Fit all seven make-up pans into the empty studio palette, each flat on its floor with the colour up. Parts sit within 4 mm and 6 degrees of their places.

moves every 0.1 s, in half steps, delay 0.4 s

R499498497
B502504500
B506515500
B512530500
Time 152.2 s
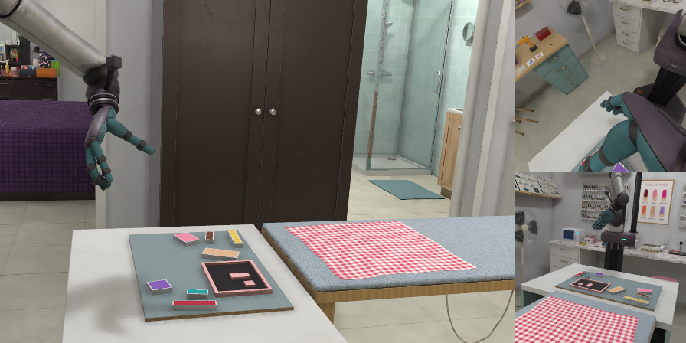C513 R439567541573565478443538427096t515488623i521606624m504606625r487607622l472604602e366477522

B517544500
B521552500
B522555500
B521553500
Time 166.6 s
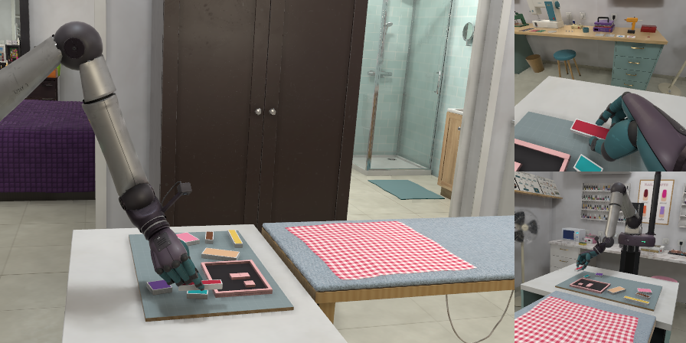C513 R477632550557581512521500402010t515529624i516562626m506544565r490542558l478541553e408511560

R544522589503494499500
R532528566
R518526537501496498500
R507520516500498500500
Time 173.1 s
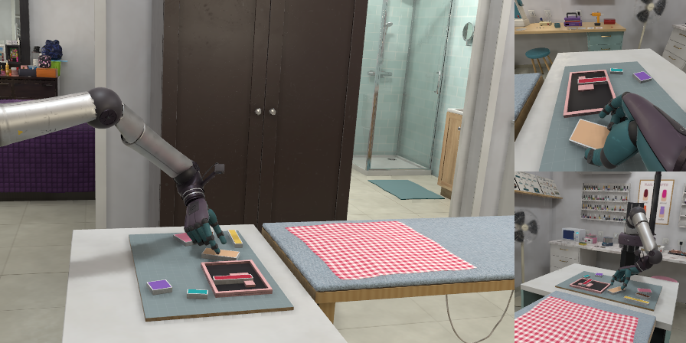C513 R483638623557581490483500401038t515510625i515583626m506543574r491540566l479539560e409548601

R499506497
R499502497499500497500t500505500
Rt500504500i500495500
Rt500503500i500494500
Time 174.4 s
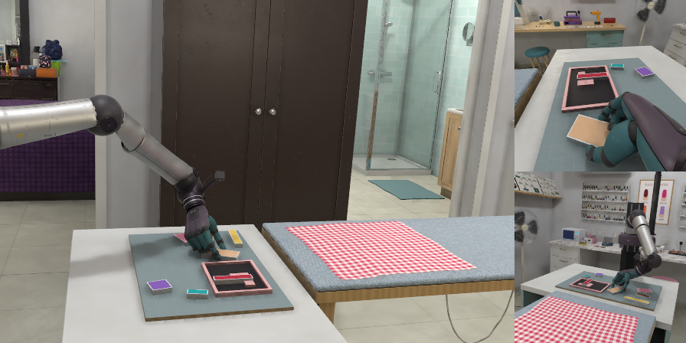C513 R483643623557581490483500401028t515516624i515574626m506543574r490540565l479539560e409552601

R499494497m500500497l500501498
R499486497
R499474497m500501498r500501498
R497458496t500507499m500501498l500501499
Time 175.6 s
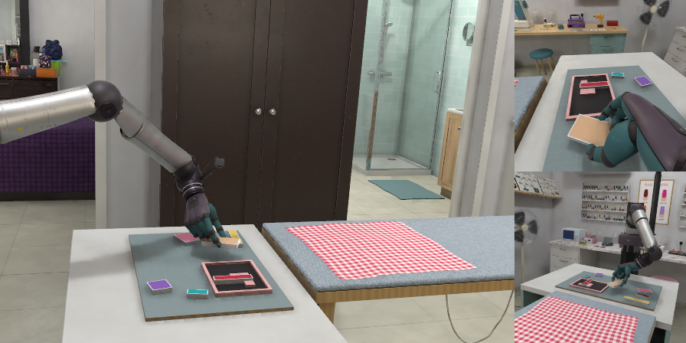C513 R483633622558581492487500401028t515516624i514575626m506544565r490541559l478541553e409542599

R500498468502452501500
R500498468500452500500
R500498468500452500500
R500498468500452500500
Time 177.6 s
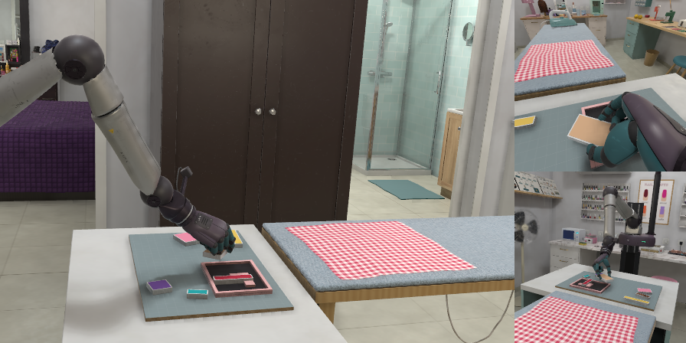C513 R484632601514582556597501474028t515517624i514575626m506544565r490541559l478541553e412518544

R506512476501456498500
R506522481501466498500
R503526486503476499500
R501522494503488499500
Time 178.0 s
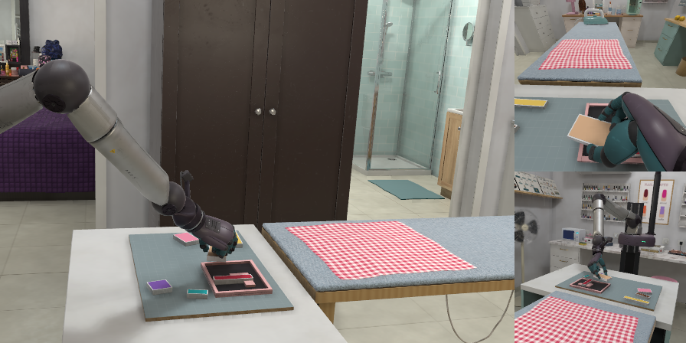C513 R484632597496582558600502504028t515517624i514575626m506544565r490541559l478541553e411530520

R498514499
hold
hold
hold
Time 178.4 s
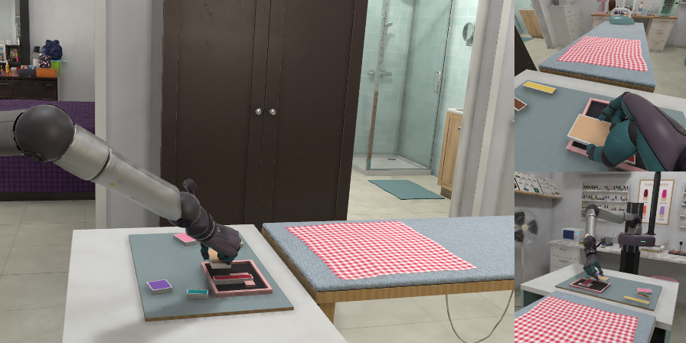C513 R484635593484581556597502526028t515517624i514575626m506544565r490541559l478541553e408549506

hold
hold
R496498503
hold
R498498503
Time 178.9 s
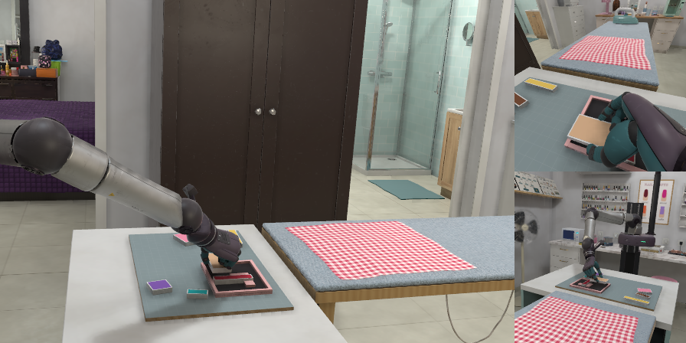C513 R484637593483581556596501528028t515517624i514575626m506544565r490541559l478541553e408553505

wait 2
R497498501
hold
R496500500
R497504498
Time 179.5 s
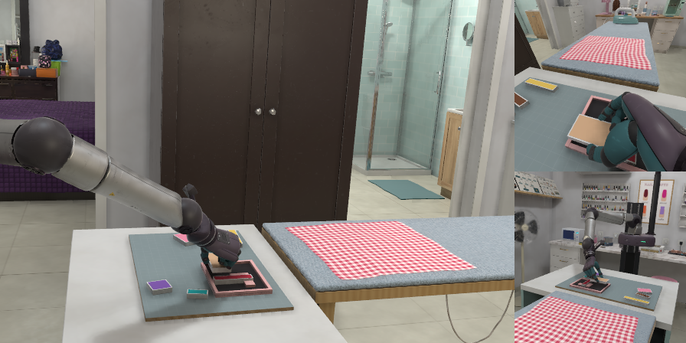C513 R484637594483581556596501528028t515517624i514575626m506544565r490541559l478541553e408552505

R497508498t499507500i502492499r500501499
R498510499
R498510499
R499508497
hold
R499500497t501508499i500493499
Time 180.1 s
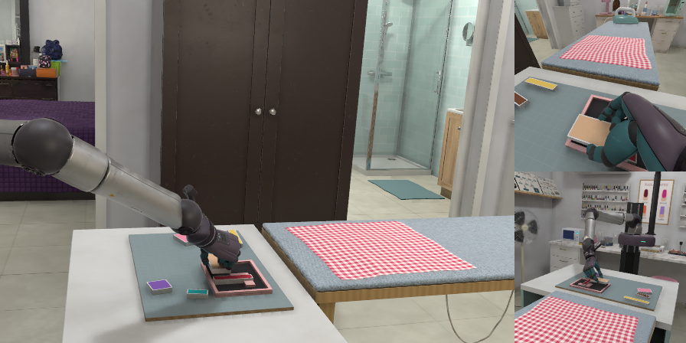C513 R484638593483581556596501528028t514516624i514574626m506544565r490541558l478541553e408553505

R498500499
R498502499
R497504501t502507499
hold
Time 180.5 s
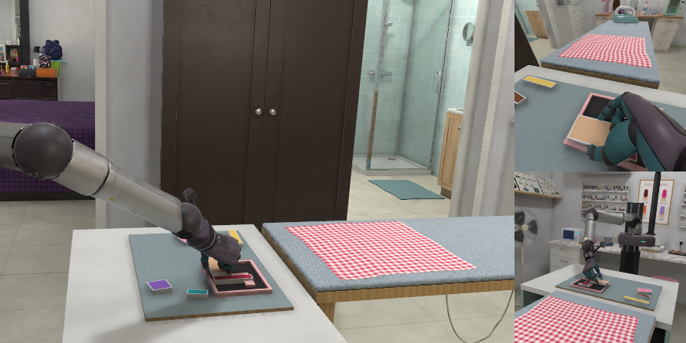C513 R484640593483581556596501528028t513516625i516574626m506544565r490542558l478541553e408555505

R497502501500498500500
R497500501
hold
hold
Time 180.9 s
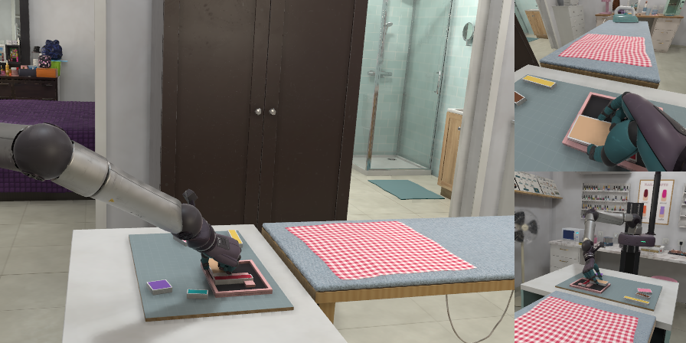C513 R484640593483581556596501528028t514517625i515574626m506544565r490542558l478541553e408555505

Rt501506499i501495499
Rt500502500i500498500
Rt500499500i500501500
Rt500497500i500503500
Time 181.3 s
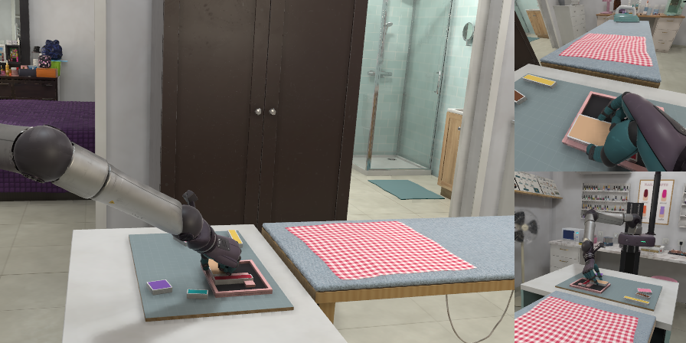C513 R484641593482581556596501529028t514516624i515574626m506544565r490542558l478541553e408556505

Rt500495500i500505500
Rt500494500i500507500m500499504r500500502l500500502
Rt500498500i500505500m500500506
Ri500502500m500499507r500499506l501497503
Rm500500505l501498503
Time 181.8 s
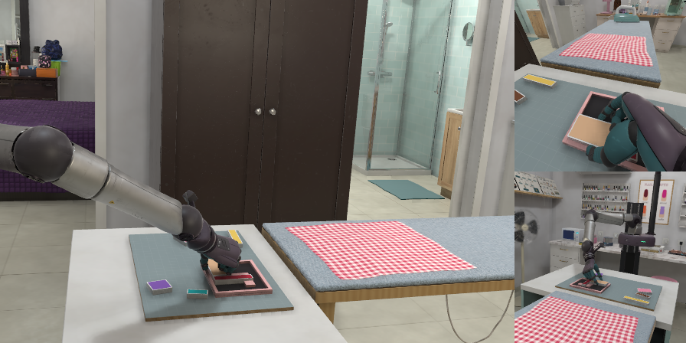C513 R484641593482581556596501529031t514515624i515577626m506544565r490542558l478541553e408556505

Rm500500503r500499505l500499504
Rm500500502r500500502
Rr500500502l500500502
hold
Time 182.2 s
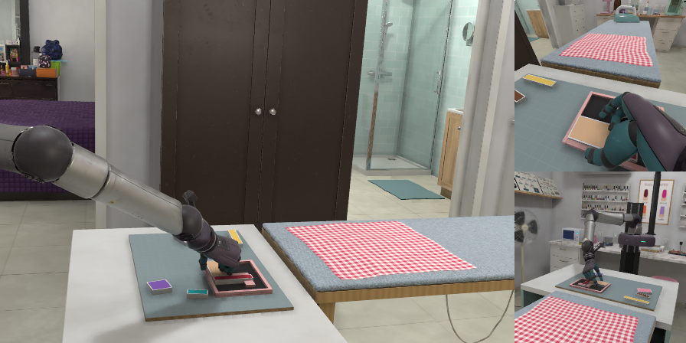C513 R484641593482581556596501529037t514511624i515582626m506543572r490541562l479539556e408556505

hold
R497492501
R497482501t500498500i500501500
R494468499501504498500
R491458495501508498500
R482458488501518498500
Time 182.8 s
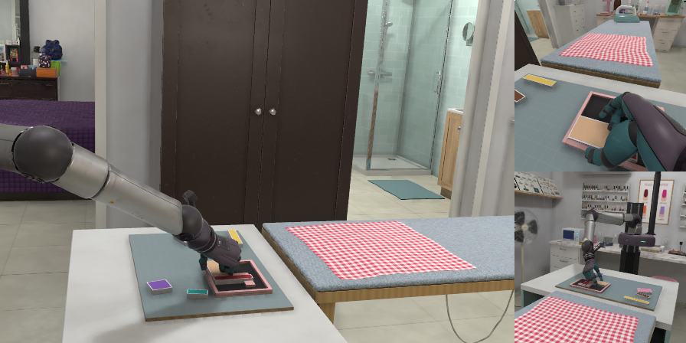C513 R484641593482581556596501529036t514512624i515582626m506543574r490541566l478539559e408556505

R470466481500528500500
R460480473501538498500
R455492470503544499500t501500500
R454498468503548499500
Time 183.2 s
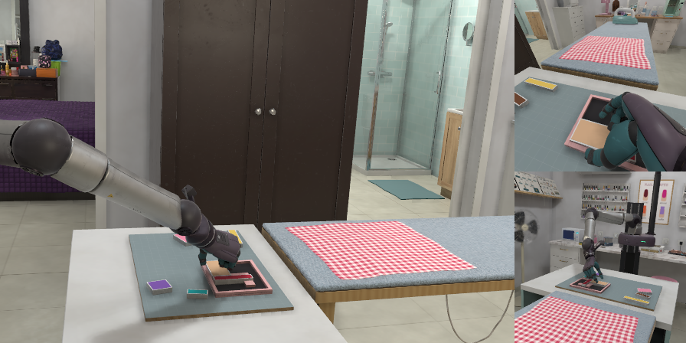C513 R484636592484581557597501526038t514510624i515583626m506543574r490541566l478539559e407549504

R454500468503548499500
R454498468501548498500
R454500468501548498500
R454500468501548498500
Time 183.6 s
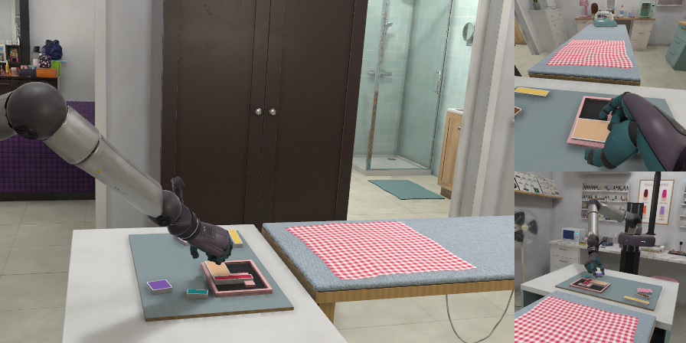C513 R479633589496580559600500507038t514510624i515583626m506543574r490541566l478539559e406535507

R455500470500546500500e502468542
R455500470502546501500e503478536
R454500472502546501500e505484532
R455500470501548498500
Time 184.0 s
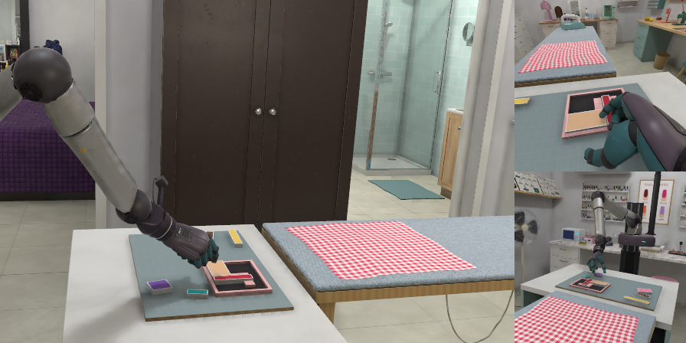C513 R472632583514579559598499479038t515510624i515583626m506543574r490541566l478539559e405522517

R454500472501548498500
R454500472501548498500
R455502475503546499500
R455506475503546499500
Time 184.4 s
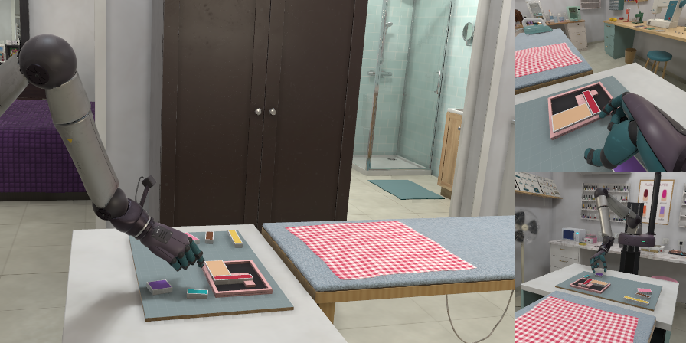C513 R465632577530578554588500452038t515510624i515583626m506543574r490541566l478539559e405517523

R458512477503546499500
R462520479501542498500
R467526482500536500500
R477526487500524500500
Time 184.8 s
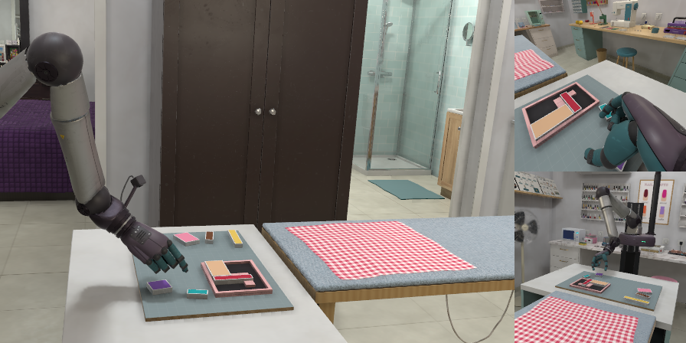C513 R458632572545578544571499430038t515510624i515583626m506543574r490541566l478539559e407516528

R488520493
hold
R498504499
hold
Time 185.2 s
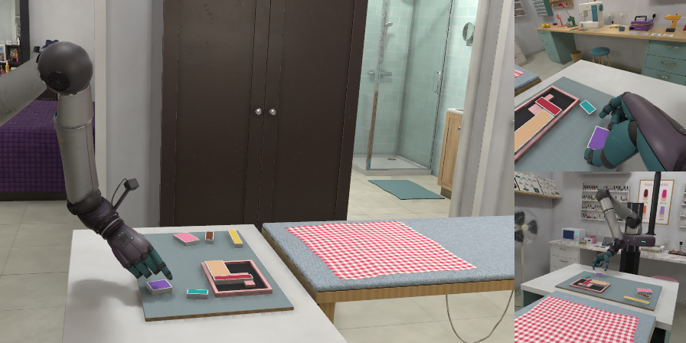C513 R451636567556577531549500413038t515510624i515583626m506543574r490541566l478539559e412522532

hold
hold
R499508502499500502500
R500516500
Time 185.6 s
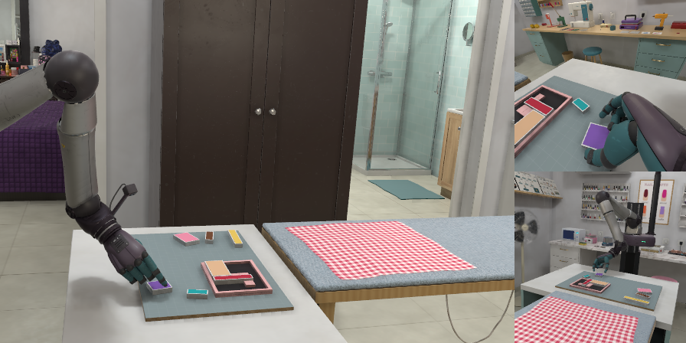C513 R451638566557577530546500411038t515510624i515583626m506543574r490541566l478539559e413524533

R500524500e510524499
R498522499e509526496
R497518501
R497510501t500505500i500496500
hold
R498502499501500498500i500496500
